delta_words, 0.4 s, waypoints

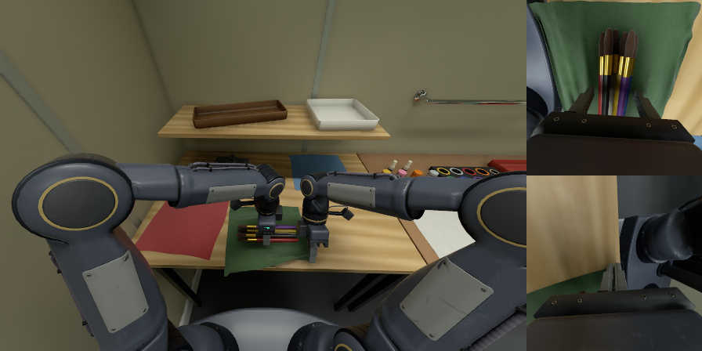R 143 530 224, 0 88 -47, 0 -47 -88, 2. L 10 521 308, 0 100 0, 1 0 100, 73. Base. Head 0 42. Camera 550, 0 67 74, 100 0 0

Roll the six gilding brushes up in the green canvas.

R right 0 open 3 L down 9 close 1 B500500500 E500500
